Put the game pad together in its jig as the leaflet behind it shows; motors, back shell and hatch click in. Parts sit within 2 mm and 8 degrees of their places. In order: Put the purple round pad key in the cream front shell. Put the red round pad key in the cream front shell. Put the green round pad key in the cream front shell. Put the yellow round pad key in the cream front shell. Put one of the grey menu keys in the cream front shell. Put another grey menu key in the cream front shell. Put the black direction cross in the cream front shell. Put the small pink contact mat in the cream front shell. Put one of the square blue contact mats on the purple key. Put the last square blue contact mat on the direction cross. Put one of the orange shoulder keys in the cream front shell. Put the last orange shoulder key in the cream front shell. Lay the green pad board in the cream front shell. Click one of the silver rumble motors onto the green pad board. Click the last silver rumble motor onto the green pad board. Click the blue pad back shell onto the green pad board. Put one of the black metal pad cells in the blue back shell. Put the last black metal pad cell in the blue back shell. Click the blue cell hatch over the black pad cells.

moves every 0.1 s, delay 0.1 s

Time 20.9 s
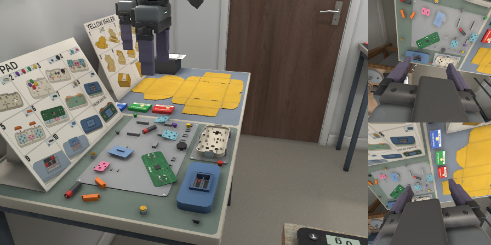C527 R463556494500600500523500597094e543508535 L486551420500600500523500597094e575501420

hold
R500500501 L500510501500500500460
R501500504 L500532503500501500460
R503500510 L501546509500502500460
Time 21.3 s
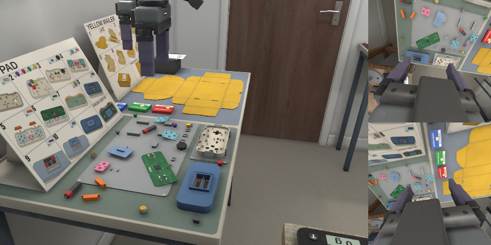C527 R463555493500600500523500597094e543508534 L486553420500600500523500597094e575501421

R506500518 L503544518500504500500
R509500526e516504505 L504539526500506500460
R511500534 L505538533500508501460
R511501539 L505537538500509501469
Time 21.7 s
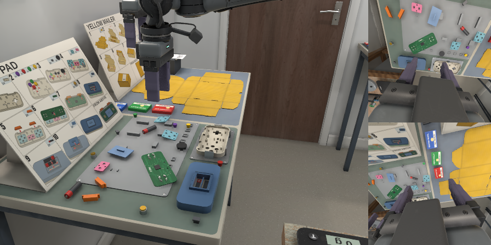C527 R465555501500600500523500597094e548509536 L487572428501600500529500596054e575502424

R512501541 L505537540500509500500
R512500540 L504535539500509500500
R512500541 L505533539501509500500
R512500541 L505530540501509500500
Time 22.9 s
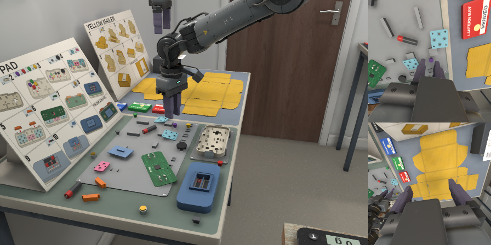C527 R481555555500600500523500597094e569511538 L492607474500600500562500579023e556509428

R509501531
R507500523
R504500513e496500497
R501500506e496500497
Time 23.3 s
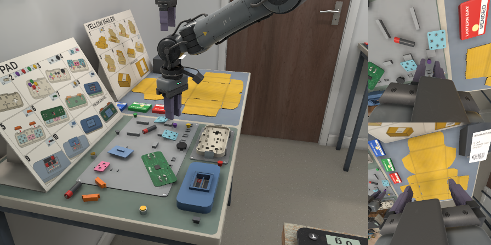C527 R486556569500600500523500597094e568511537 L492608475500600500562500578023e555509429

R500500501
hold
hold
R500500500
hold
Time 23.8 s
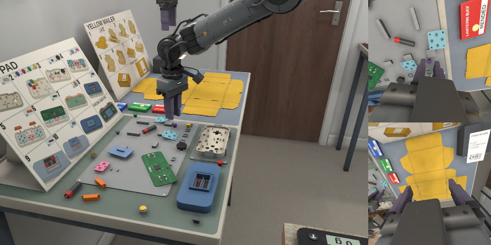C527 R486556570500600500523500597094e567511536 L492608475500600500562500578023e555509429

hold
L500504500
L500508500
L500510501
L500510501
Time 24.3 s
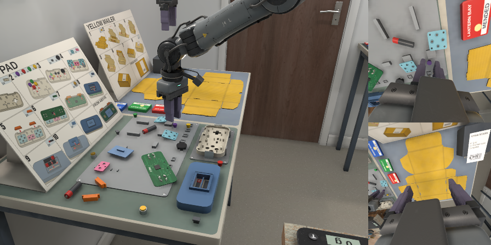C527 R486556570500600500523500597094e567511536 L493610475500600500562500578023e555509430

L500509501
L500508500
L500505500
L500502500
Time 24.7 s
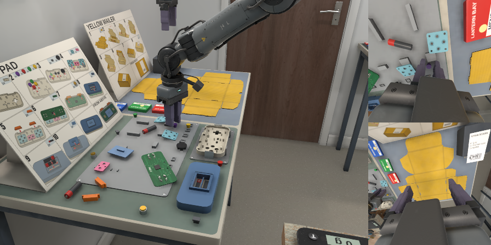C527 R486556570500600500523500597094e568511536 L493614476500600500562500578023e553509432

L500501500
hold
hold
L500500499500500500497
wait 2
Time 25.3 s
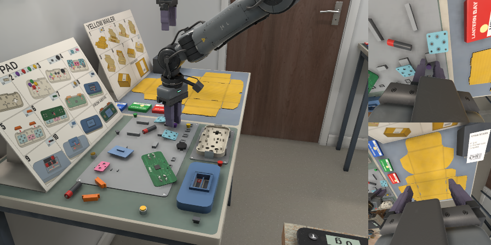C527 R486556570500600500523500597094e567511536 L493614475500600500562500578023e553509432

hold
L500500500500500500497
hold
L500500500500500500497
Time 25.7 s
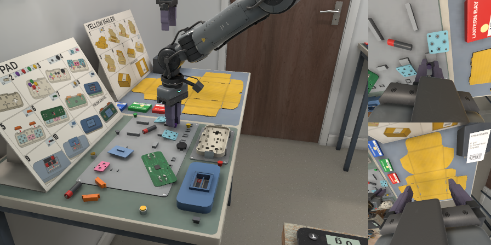C527 R486556570500600500523500597094e567511536 L493614475500600500562500578017e553509432

hold
L500500500500500500497
hold
L500500500500500500497
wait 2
L500496500
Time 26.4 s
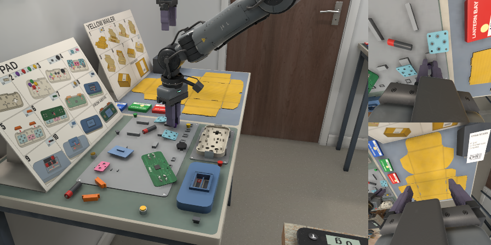C527 R486556570500600500523500597094e567511536 L493614475500600500562500578013e553509432

L500492500
L500488500
L502485498500501500500
L506484493500503500500
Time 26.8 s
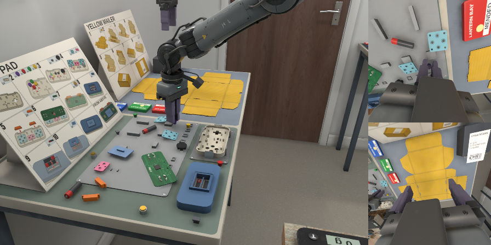C527 R486556570500600500523500597094e567511536 L492610475500600500563500578013e554509430

L510486485500506500500
L515491476500509500500
L519496470500511500500
L522499466500512500500
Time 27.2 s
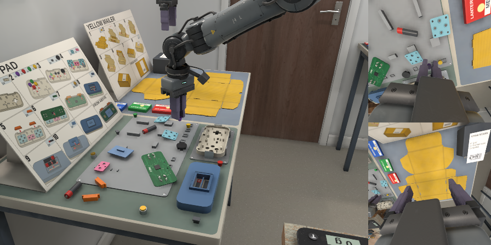C527 R486556570500600500523500597094e567511536 L499605465500600500572500569013e563507419

L523500466500513500500
L523500465500513500500
L523500465500513500500
L523501465500513500500
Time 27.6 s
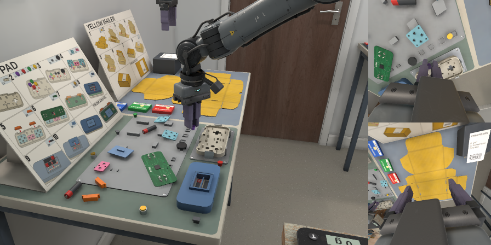C527 R486556570500600500523500597094e567511536 L509605450500600500585500553013e573501407

L522501467500512500500
L519503471500510500500e514487484
L515505477500508500500
L510506486500506500500
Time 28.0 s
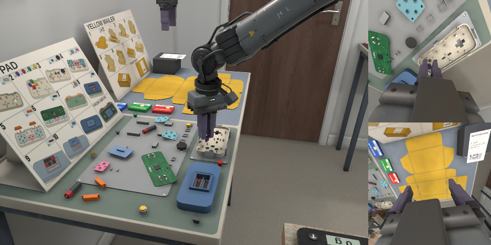C527 R486556570500600500523500597094e567511536 L518606437500600500592500539013e579495399

L505506492
L501506498
L500506500500500500500
L500505500
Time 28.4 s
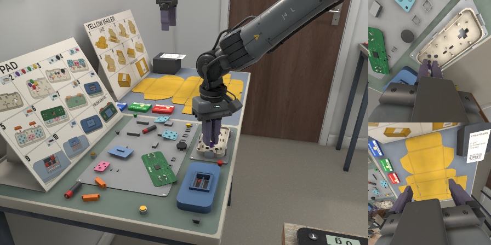C527 R486556570500600500523500597094e567511536 L519609435500600500593500536013e578495399

L500503500
L500502501
hold
hold
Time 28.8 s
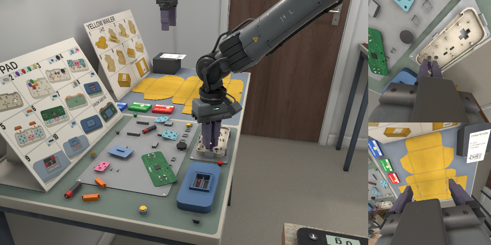C527 R486556570500600500523500597094e567511536 L519610435500600500593500536013e578495399

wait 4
L500501500
L500503500
L500504500
L500504500
L500505500
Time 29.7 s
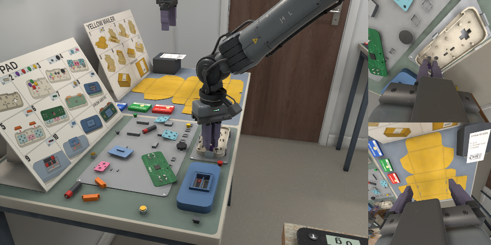C527 R486556570500600500523500597094e567511536 L519611435500600500593500536013e577496399

L500505500
L500504500
L500503500
L500502500
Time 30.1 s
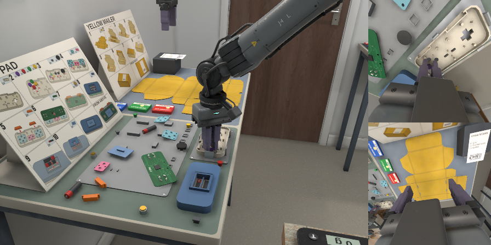C527 R486556570500600500523500597094e567511536 L519613435500600500593500536013e576497400

hold
hold
L500500500500500500504
hold
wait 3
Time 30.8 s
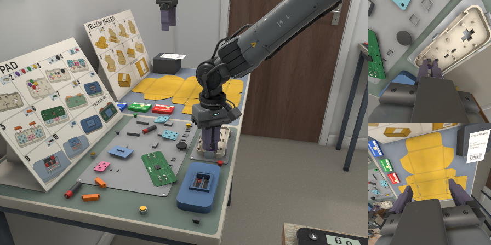C527 R486556570500600500523500597094e567511536 L519613435500600500593500536013e576497400

hold
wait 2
L500497500
L500493500
L501489499
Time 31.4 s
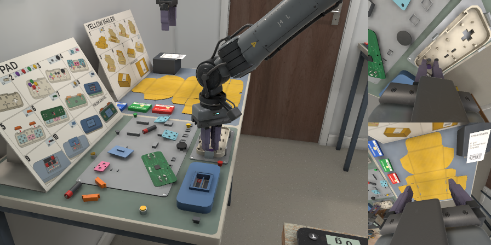C527 R486556570500600500523500597094e567511536 L519613435500600500593500536017e577496399

L500487499
L502488496500501500500
L503491492500502500500
L505496486500503500500
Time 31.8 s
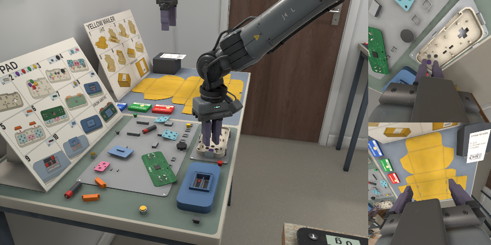C527 R486556570500600500523500597094e567511536 L520608434500600500593500536017e579494398

L507499483500503500506
L507500483500503500500
L507501484500504500500
L505502486500503500500
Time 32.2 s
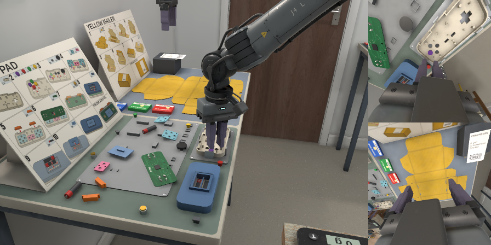C527 R486556570500600500523500597094e567511536 L523607428500600500595500532018e581491394

L504503490500502500500
L503504495
L501504498
hold
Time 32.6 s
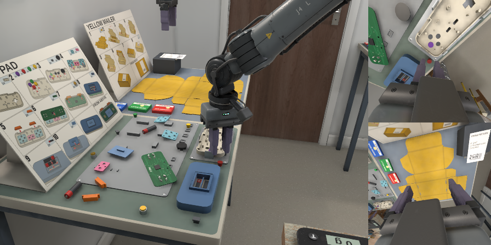C527 R486556570500600500523500597094e567511536 L525608423500600500596500528023e581490391

L500501500
L501501500
hold
hold
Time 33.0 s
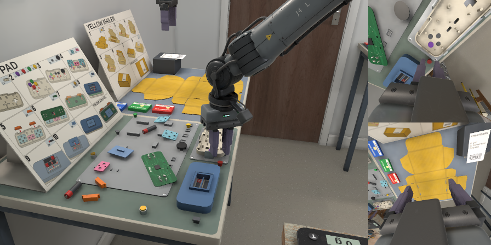C527 R486556570500600500523500597094e567511536 L525609423500600500596500528023e581490391

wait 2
L500504500
L500508500
L500510501
L500510501e497505507
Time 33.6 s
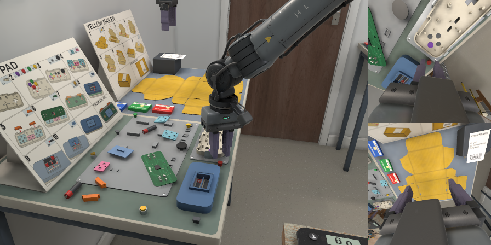C527 R486556570500600500523500597094e567511536 L525611423500600500596500528023e580491392

L500509500
L500507500
L499505500
L500503500
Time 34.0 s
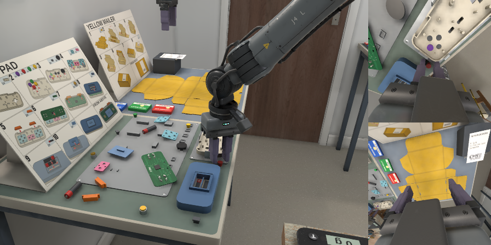C527 R486556570500600500523500597094e568510536 L525615423500600500596500528023e578493394

hold
hold
L500500500500500499497
hold
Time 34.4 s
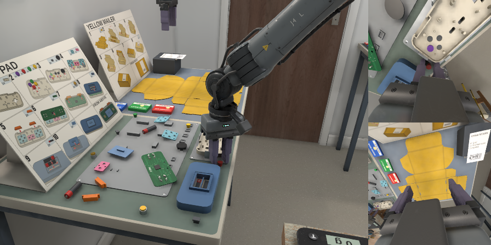C527 R486556570500600500523500597094e568510536 L525615423500600500596500528023e578493394

hold
L500500499500500500497
hold
L500500500500500500497
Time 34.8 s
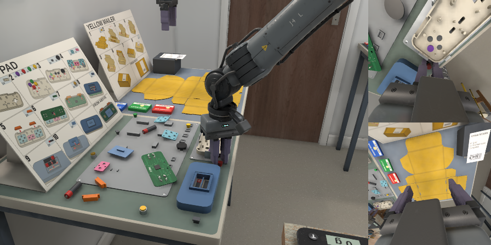C527 R486556570500600500523500597094e568510536 L525615423500600500596500528017e578493394

hold
L500500500500500500497
hold
L500500500500500500497
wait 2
L500496500
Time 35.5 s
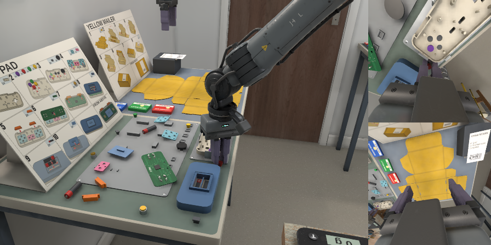C527 R486556570500600500523500597094e568510536 L525615423501600500596500528013e578493394

L500492500
L500487500
L500484501500499500500
L499483504500495500500
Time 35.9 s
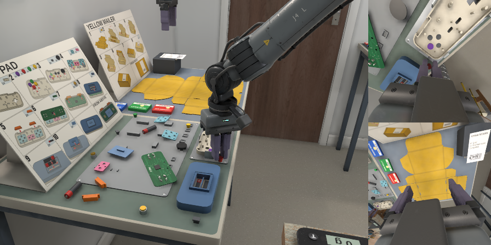C527 R486556570500600500523500597094e568510536 L524610423500600500596500529013e580491393

L499485509500491500500
L498490514500486500500
L498495517500482500500
L497498519500480500500
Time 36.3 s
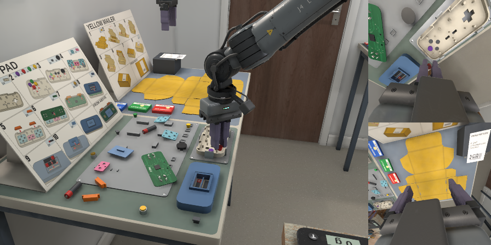C527 R486556570500600500523500597094e568510536 L524605429501600500588499548013e585490398

L497500519500480500500
L498502517500483500500
L499504513500486500500
L499506508500491500500
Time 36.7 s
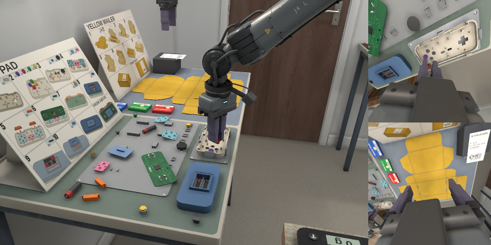C527 R486556570500600500523500597094e568510536 L523606435501600500574499567013e586492405

L499507504500496500500
L499506501
L500506500
L501505500
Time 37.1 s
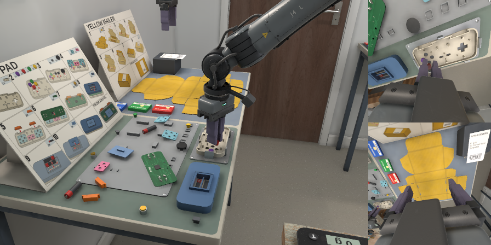C527 R486556570500600500523500597094e568510536 L523608437501600500569499572013e585494409

L500503500
hold
L500501500500499500500
hold
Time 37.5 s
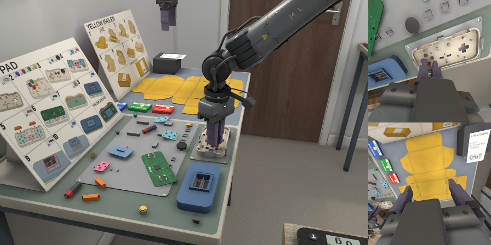C527 R486556570500600500523500597094e568510536 L523610437500600500569499572013e584494409

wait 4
L500501500
hold
L499502500
L500504500
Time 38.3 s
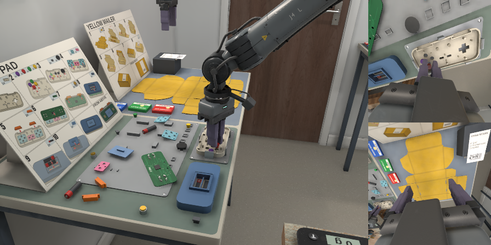C527 R486556570500600500523500597094e568510536 L523610437500600500569499572013e584494410

L500504500
L500504500
L500503500
L500502500
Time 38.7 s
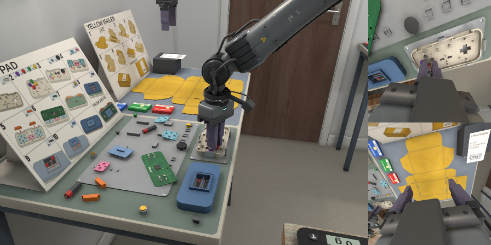C527 R486556570500600500523500597094e568510536 L523612437501600500569499572013e583495410

hold
L500501500
hold
hold
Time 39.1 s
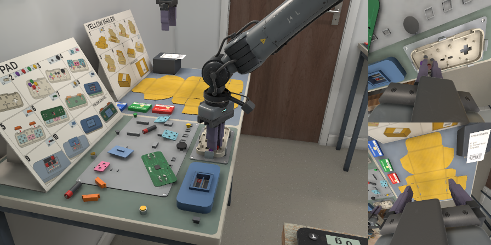C527 R486556570500600500523500597094e568510536 L523613437500600500569499572013e583495410

L500500500500501500504
hold
L500500500500500500500
hold
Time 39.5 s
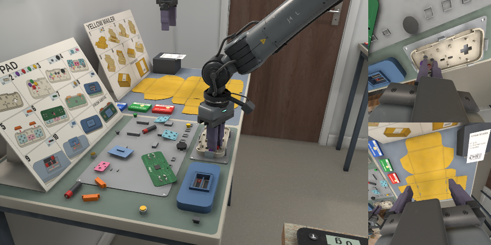C527 R486556570500600500523500597094e568510536 L523613437500600500570499572017e583495410

hold
hold
L500496500
L500492500
L498489501
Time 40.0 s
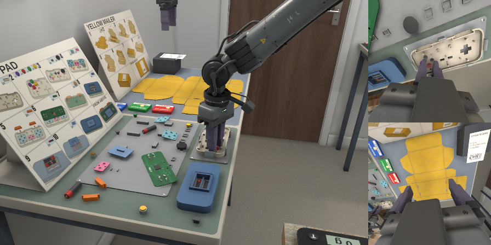C527 R486556570500600500523500597094e568510536 L523612437500600501569499572017e583495410

L495488504500499500500
L487489512500496500500
L478492520500494500500
L470496528500493500500
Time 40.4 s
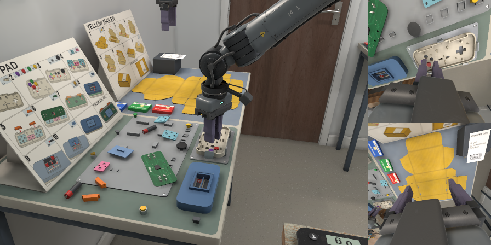C527 R486556570500600500523500597094e568510536 L520607439500600500567499574017e584495410

L468499529500492500500
L479500519e480512503
L493500506e485505484
Le487502475
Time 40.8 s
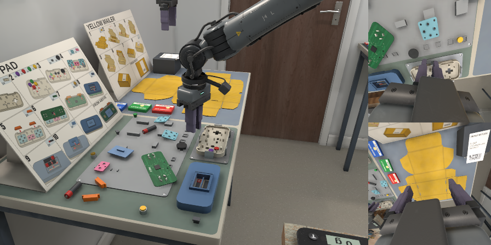C527 R486555571500600500523500597094e568511536 L508606451500600501560499580017e573501412

Le486501475
L499500501500500500506e485501478
L489500511500497500500e482506495
L473500525500493500500e477513516
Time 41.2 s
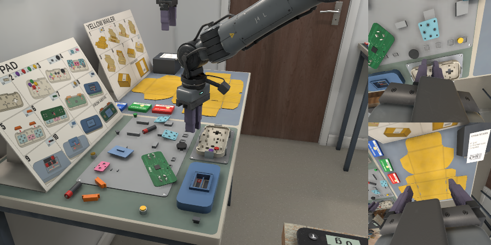C527 R486555570500600500523500597094e567511536 L508606450500600500560500580017e568502404

L463500535501491500500e472516529
L462500536500491500500
L463499534500491500500
L462499534500490500500
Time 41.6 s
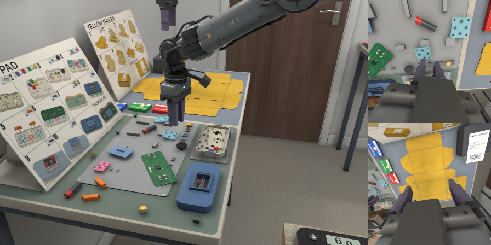C527 R486556570500600500523500597094e568510536 L492606465500600500548500588023e553509418

L462500534500490500500
L462500534500491500500
L463499534500491500500
L464499533500491500500
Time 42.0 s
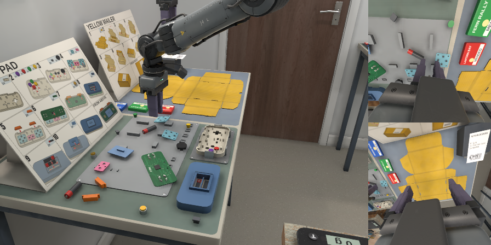C527 R486556570500600500523500597094e568510536 L475606480500600500534500594023e537511433

L469501528500493500500
L477502521500494500500
L487503512
L494504506
